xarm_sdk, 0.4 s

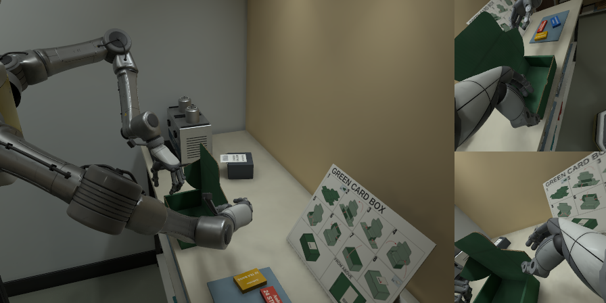R 692 -197 997, -2 91 -41, 100 2 0, 37, tips 14 25 133, 25 77 135, 7 77 135, -11 77 131. L 537 54 953, -17 4 -99, -73 67 15, 52, tips 13 -17 134, 25 -85 135, 7 -85 135, -12 -85 132. Base. Camera 376 -1119 1651, 29 85 -43, 95 -32 -1
right.set_servo_cartesian([692.0, -197.3, 997.1, -179.9, -66.1, 91.1])
right.set_gripper_position(300)
right.move_thumb(14.3, 24.5, 133.5)
right.move_index(25.0, 77.2, 135.0)
right.move_middle(6.6, 77.3, 135.0)
right.move_ring(-11.4, 77.2, 131.5)
left.set_servo_cartesian([537.3, 54.3, 952.7, 171.3, -4.8, -131.7])
left.set_gripper_position(424)
left.move_thumb(13.1, -17.0, 134.1)
left.move_index(25.2, -84.9, 135.2)
left.move_middle(6.6, -84.9, 135.0)
left.move_ring(-11.6, -85.3, 131.5)
base.move(0.0, 0.0, 0.0)

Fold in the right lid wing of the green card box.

right.set_servo_cartesian([692.0, -197.4, 997.2, -179.9, -66.1, 91.1])
right.move_thumb(14.5, 24.4, 133.5)
right.move_middle(6.6, 77.2, 135.0)
right.move_ring(-11.4, 76.9, 131.4)
left.set_servo_cartesian([542.2, 35.6, 952.1, 166.9, -0.7, -147.3])
left.set_gripper_position(426)
left.move_thumb(13.3, -16.8, 134.1)
left.move_index(25.2, -85.0, 135.3)
left.move_ring(-11.6, -85.5, 131.6)
base.move(-0.2, -0.1, 0.0)
